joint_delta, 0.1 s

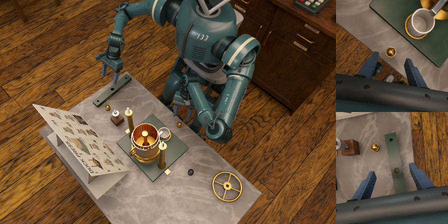R joints 10 57 -20 132 -134 85 39, 398 -270 118, 41 8 -91, 11 -99 -4, 72. L joints 69 26 -115 139 -143 104 146, 260 123 59, 37 19 -91, 46 -89 1, 56. Torso joints 402. Base. Camera 782 502 1178, -38 -34 -86, -72 70 4

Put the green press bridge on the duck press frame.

R470493468481460495508500 L499501498501496500499500 B500500500
